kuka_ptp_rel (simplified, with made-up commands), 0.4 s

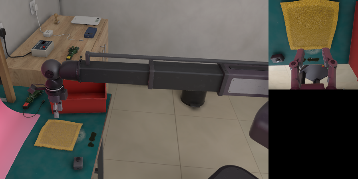R joints -48 233 226 0 -90 2, 674 700 868, 0 0 -100, 72 -70 0, 35. Torso joints 564. Camera -91 1018 1531, 60 -57 -57, -66 -75 6

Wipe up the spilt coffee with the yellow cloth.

SET_torso({t1 -40.0})
